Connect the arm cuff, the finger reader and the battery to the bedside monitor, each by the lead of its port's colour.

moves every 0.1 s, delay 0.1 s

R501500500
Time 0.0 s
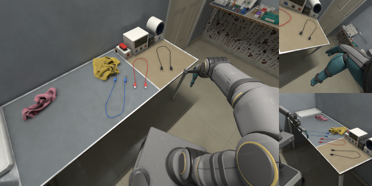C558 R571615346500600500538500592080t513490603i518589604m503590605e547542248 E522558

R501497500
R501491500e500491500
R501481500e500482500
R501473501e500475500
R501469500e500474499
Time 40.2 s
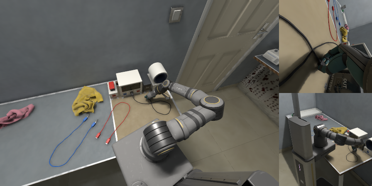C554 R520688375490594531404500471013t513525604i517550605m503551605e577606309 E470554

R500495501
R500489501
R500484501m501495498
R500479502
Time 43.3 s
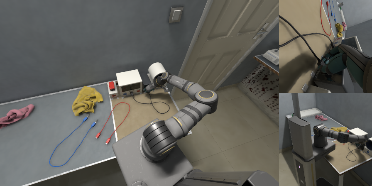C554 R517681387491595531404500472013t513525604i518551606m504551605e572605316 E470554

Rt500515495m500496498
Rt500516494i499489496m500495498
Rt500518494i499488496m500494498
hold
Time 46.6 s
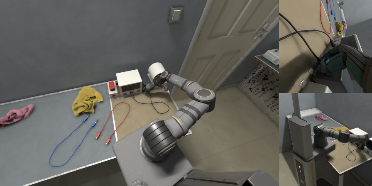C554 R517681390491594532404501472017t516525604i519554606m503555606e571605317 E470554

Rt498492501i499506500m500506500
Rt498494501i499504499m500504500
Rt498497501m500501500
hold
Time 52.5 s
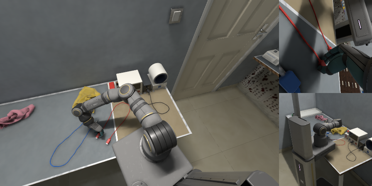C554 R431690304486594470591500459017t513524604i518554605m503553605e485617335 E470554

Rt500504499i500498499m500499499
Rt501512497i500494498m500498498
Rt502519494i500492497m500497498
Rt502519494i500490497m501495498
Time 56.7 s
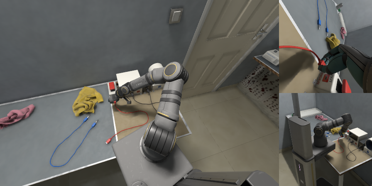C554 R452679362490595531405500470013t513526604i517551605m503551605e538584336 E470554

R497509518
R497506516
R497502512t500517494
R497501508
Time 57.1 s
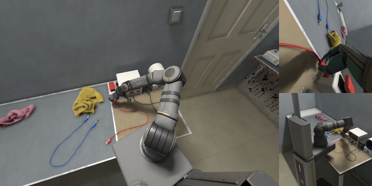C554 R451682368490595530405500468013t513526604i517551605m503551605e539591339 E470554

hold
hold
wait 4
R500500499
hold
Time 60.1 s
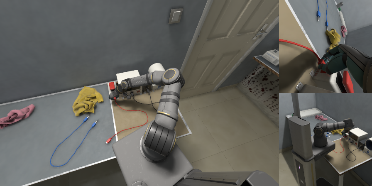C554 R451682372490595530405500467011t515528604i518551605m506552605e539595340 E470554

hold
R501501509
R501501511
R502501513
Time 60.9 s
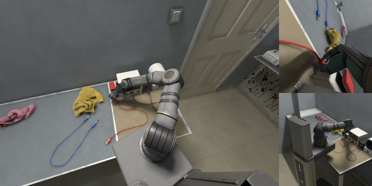C554 R451682374489595530406500467011t515528604i518552605m500551605e539597341 E470554

hold
R502500509t504540472i498469482m505483491
R501500505t503535479i498473486m504485493
R500500501t501529485i498477490m504488495
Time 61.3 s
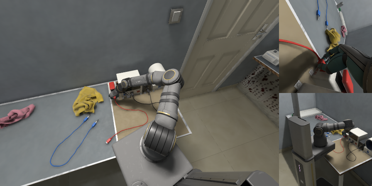C554 R450682374489595530406500467011t516529604i518552605m500552605e539597341 E470554

R500500499t501525488i498480491m504489495
R500500498t500523490i498482493m503490496
R500500497t500517494i498487495m501493497
Rt501506498i501496499m499497499
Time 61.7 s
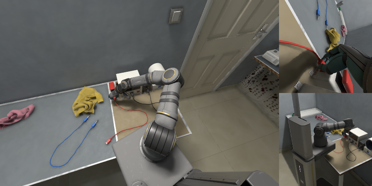C554 R450682372490595531405500468012t515527604i518552605m503552606e538595340 E470554

R500499499t501500500i501501500m499500500
Rt501500499i501502500m499502500
Rt501500500i501502500m500502500
Rt501499500i501502500m500503500
Rt501495500i501505500m500505500
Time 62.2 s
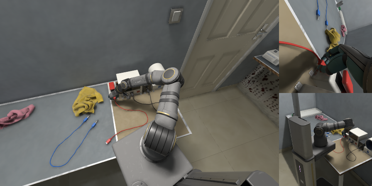C554 R450682372490595531405500468016t515525604i519554606m502554606e538594340 E470554

R500500500t499493500i500506500m501506500
Rt498494500i499504500
Rt498497500m501502499
hold
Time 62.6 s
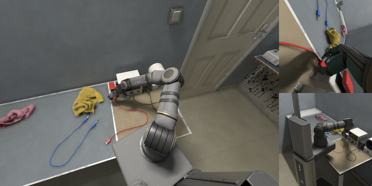C554 R450682372490595531405500468028t515519604i519559606m503559606e538594340 E470554

hold
R500497500t499501500i499500500
R501493498
R501486496500499500500
R502480492500498500500
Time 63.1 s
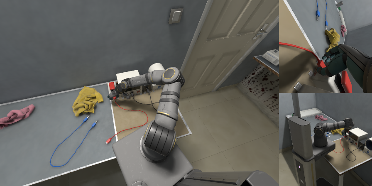C554 R450681372490595531405500468028t513519604i518560606m503560605e538594340 E470554

R503476485500494500500
R503477477500488500500
R503484470500480500500
R502492464499473500500
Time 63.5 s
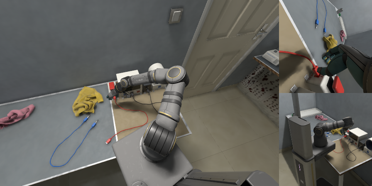C554 R451673366487594530409500459028t513519604i518560606m503560605e541590337 E470554

R502498460499468500500
R501501458499465500500
R501502458500464500500
R501502458500464500500
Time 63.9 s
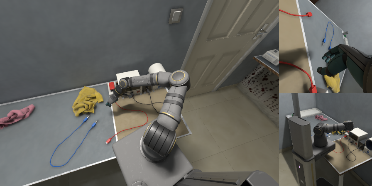C554 R451672351477595523431500428028t513519604i518560606m503560605e546596337 E470554

R501502458500464500500
R500502457499464500500
R500501457499464500500e484513508
R500501458499464500500
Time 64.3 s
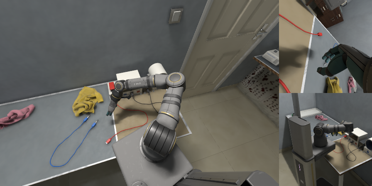C554 R451673336469595510469500405028t513519604i518560606m503560605e543601339 E470554

R500501458500464500500
R500502458500464500500
R500502458500464500500
R500503458500464500500
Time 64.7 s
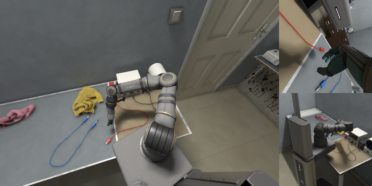C554 R451673320467594496512500401028t513519604i518560606m503560605e536604342 E470554

R499505458500464499500
R499506458500464499500
R499506461500467500500e460509502
R500506466500471500500
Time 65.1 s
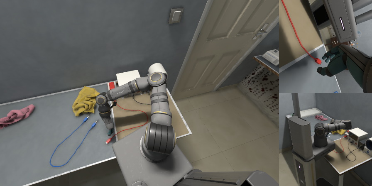C554 R451675305473595483554500416028t513519604i518560606m503560605e522606344 E470554

R500504475499479500500
R500503483499486500500
R500501492500493500500
hold
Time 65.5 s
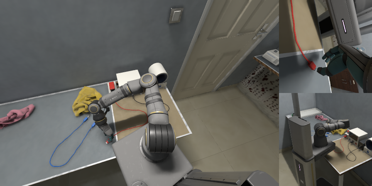C554 R451676296478595476573500432028t513519604i518560606m503560605e512608344 E470554

R500500500500499500500
hold
hold
R500505500500499500500
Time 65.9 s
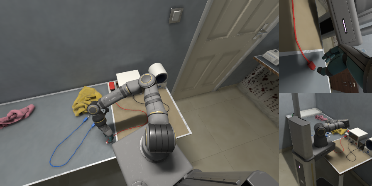C554 R451677296478595476574500433028t513519604i518560606m503560605e511608344 E470554

R500511500
R499519499500497500500
R499524499500497500500
R499525500
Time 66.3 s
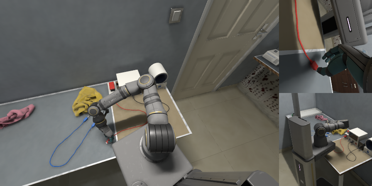C554 R451681295479595475576500435028t513519604i518560606m503560605e509609344 E470554

R500521500t500502500i500496499m500498500
R500515500t500504500i500494499m500495500
R500510500t500504500i500494500
Rt500504500m500495500
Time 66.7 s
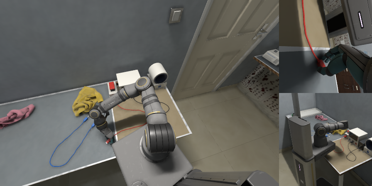C554 R450688295479595475577500436022t513521604i518556605m503557605e507613344 E470554

R500502501t500504500i500496500m500495500
Ri500495500m500495500
Rt500504500i500494500m500495500
Rt500502500i500498500m501500500
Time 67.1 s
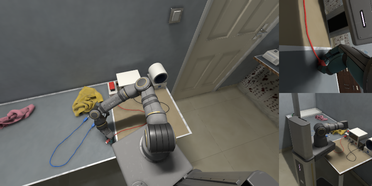C554 R450689295479595475577500436015t513524605i518553606m503552605e506613344 E470554

Rt501509498i500495498m501498499
Rt501516495i500491496m501497498
Rt502518494i500489496m500495498
Rt501518494i499488496m500493498
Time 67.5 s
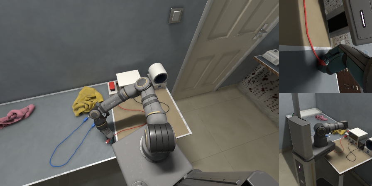C554 R450689295479595475577500436013t513526604i518552605m504552605e506613344 E470554

Rm500493497
R501497500500499500500
R500493500500498500500
R499487501500495500500t502515495i500490496m500495498
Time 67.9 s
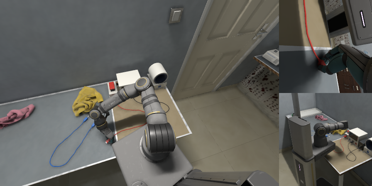C554 R450689295480595475577500436013t513526604i517551605m504551605e506613344 E470554

R497484502500490500500t501513496i500492497m500496498
R495482503500482500500
R493483503500474500500
R491485503500468500500
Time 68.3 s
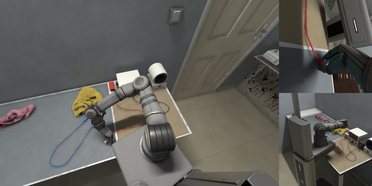C554 R449683296483595472586500448013t513526604i517551605m503551605e504611343 E470554

R490487504500464500500
R489488504500462500500e465497487
R489488504500462500500e468496485
R489489503500462500500t501514496i500490497e468483482
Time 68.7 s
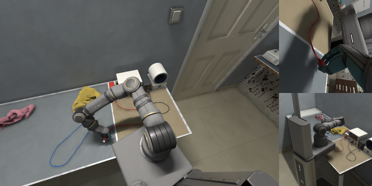C554 R446679297497595468599500489013t513526604i517552605m503551605e492609339 E470554

R490489503500462500500t501513496i500491497e467471478
R489489504500462500500e470466476
R489488504500462500500e474468475
R490488503500462500500e478470475
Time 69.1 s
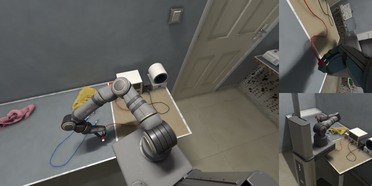C554 R443675298512594469594500535013t513526604i518551605m503551605e480601332 E470554

R490488503500462500500e482469474
R491488503500462500500e486471476
R491488504500462501500
R497490508500462501500
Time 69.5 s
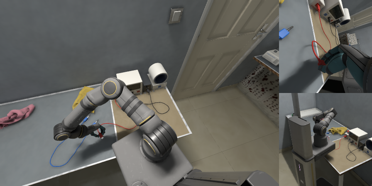C554 R439671300524594478568500574013t513526604i518551605m503551605e473591323 E470554

R504492514500462500500
R514494523500462500500
R522496530500462500500t502514496
R529498537500462500500t502515495i499490496m500495498
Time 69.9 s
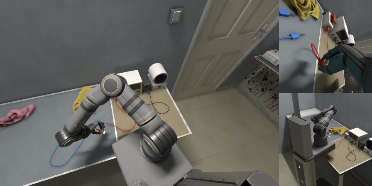C554 R441669306531595491527500596013t513526604i518551605m503551605e475584322 E470554

R531499541500462500500t502517494i499489496m500494498e546472515
R526499546500463500500t502518494i499488496e549473513
R518499550500463500500e551475509
R509499556500463500500e550477505
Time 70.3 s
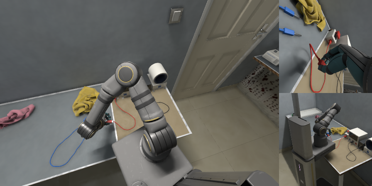C554 R451669321532595506481500598013t513526604i518551605m503551605e490574327 E470554

R505500561500463500500e550481503
R508499565501464500500e552483500
R516499567501465501500e554485497
R528499564500467501500e556487492
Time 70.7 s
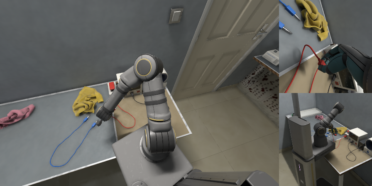C554 R453669342527594519440500580013t513526604i518551605m503551605e508566328 E470554

R540499559500468501500e558489488
R552500547500467500500e562494484
R560500534500466500500e567500482
R563500519500465500500
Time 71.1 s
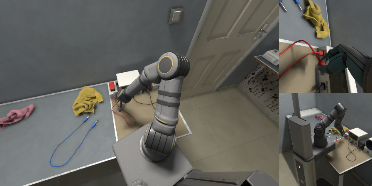C554 R467668362517595528414500550013t513526604i518551605m503551605e528562324 E470554

R562500510500464500500
R557504507500463500500
R552510508500463500500
R544517513500466500500
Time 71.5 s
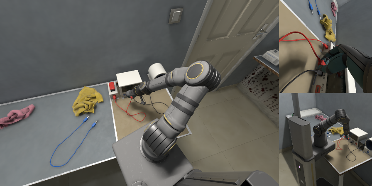C554 R487669366503594533400500508013t513526604i518551605m503551605e551567317 E470554

R537522515500471500500
R527522513499479500500
R518518509499486500500
R509511504499492499500t501515495i500490496m501495498
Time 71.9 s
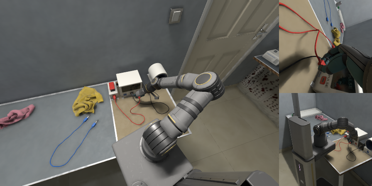C554 R499676370491594532403500475013t513526604i518551605m503551605e563579317 E470554

Rt501512496i500492497m501496498
hold
hold
Rt501513496
hold
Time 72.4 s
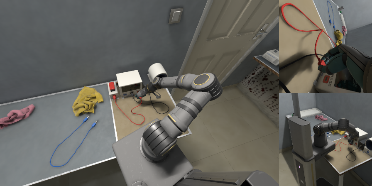C554 R501678371491595531405500470013t513525604i518551605m504551605e563582318 E470554

R499499501
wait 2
R499502504
R498505509501499500500
R497509515501498501500
R496511519501497501500
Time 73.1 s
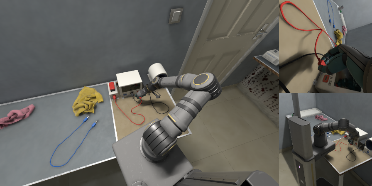C554 R501679372491595531405500470013t513525604i518551605m504551605e563583319 E470554

R496509519
R496506517
R497503512
R498501509
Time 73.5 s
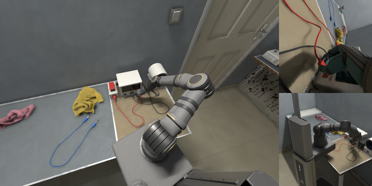C554 R499682379489594531405500468013t513525604i518551605m504551605e561588324 E470554

hold
hold
hold
R499500501
R499500502
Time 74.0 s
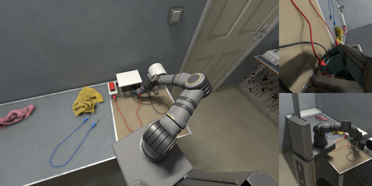C554 R499682381489594532405500468013t513525604i518551605m504551605e560589325 E470554

R499500503500499500500
R500500504
R500500504
R500500505t502515495i499491497m500495498
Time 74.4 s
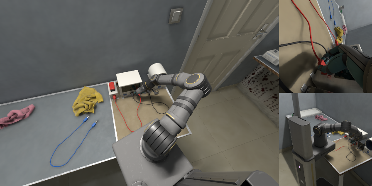C554 R499683382489594531406500467013t514525604i518551605m504551605e560589326 E470554

R500500504t502516495i499490497
Rt502518494i499488496m500494498
hold
Rt501517494
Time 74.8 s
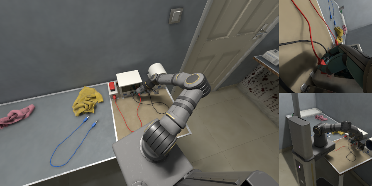C554 R499683382489594531406500467013t515526604i519552606m504551605e560590326 E470554

hold
Rt501522492i498484494m500491497
Rt503535481i498475487m500486493
R500500503t506544470i497468481m500482490
hold
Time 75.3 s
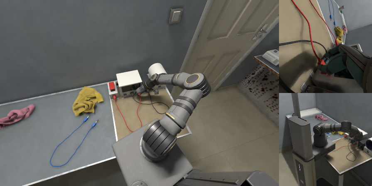C554 R499682382489594531406500467012t515527604i518552605m504551605e560590326 E470554

R500500504t506543469i498467480m500482490
R500500505
R501500507
R501500509
